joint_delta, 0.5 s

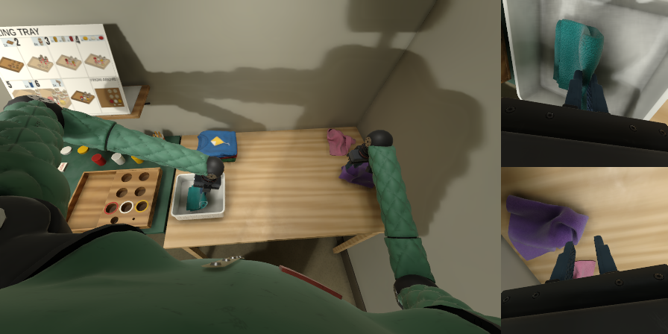R joints 14 24 -12 99 28 -99 -5, 735 -334 914, 13 4 -99, -34 94 0, 30. L joints 65 54 -115 118 52 -82 -85, 476 326 855, -10 35 -93, 27 -89 -36, 9. Torso joints 932. Base. Camera 132 17 1678, 53 13 -84, 23 -97 0

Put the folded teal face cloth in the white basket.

L475469509464492536506496 B500500500
